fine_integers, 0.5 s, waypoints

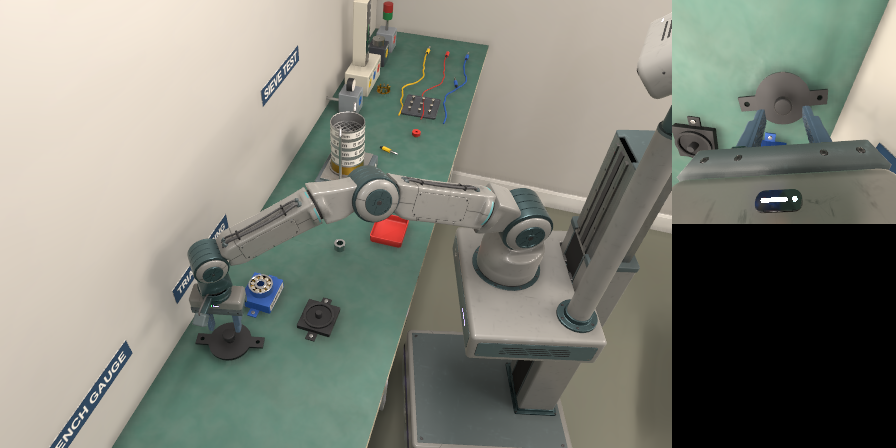R 726 219 880, 0 0 -100, 100 -3 0, 50. Base. Camera 430 909 1927, 4 -70 -71, -100 -5 -1
72564,21896,88008,22506,21865,49,4979,0,0,0

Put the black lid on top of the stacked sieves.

72363,21630,83011,22506,21864,49,4979,21,-1,-3
